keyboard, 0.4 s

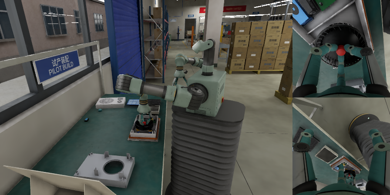R 270 501 1519, -1 100 0, 16 0 -99, 142, tips 0 -82 147, 71 41 146, -71 41 146. L -35 648 1160, 0 100 0, 99 0 -11, 21, tips 0 17 146, 16 -10 146, -16 -10 146. Base. Camera 1545, -1 36 93, 100 3 0

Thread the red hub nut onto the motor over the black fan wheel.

L> a1 e45 x15
